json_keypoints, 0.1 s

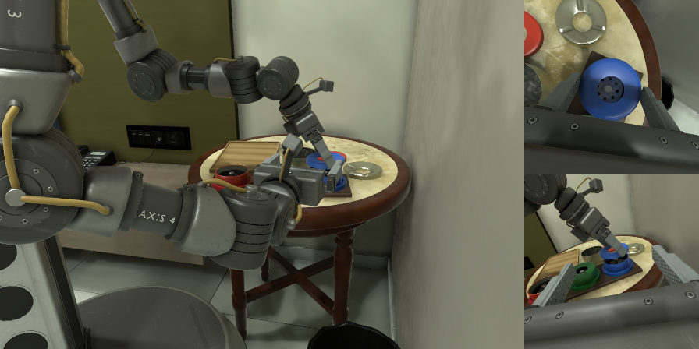R 395 -105 270, 72 69 0, 69 -72 0, 110. L 518 22 224, 48 -15 -87, -30 -95 0, 86. Base. Camera 56 -697 532, 36 85 -38, 91 -40 -4
{"right": {"points": [307.9, -187.7, 269.2, 349.9, -57.8, 269.6, 439.6, -151.9, 269.5]}, "left": {"points": [460.7, 40.6, 328.1, 501.8, -28.3, 224.3, 533.9, 72.8, 224.1]}, "base": [0.0, 0.0, 0.000]}

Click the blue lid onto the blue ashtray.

{"right": {"points": [308.1, -187.9, 269.2, 350.1, -58.0, 269.5, 439.8, -152.1, 269.5]}, "left": {"points": [460.7, 41.6, 314.0, 503.4, -22.6, 210.1, 532.5, 69.0, 210.0]}, "base": [0.1, 0.0, -0.001]}
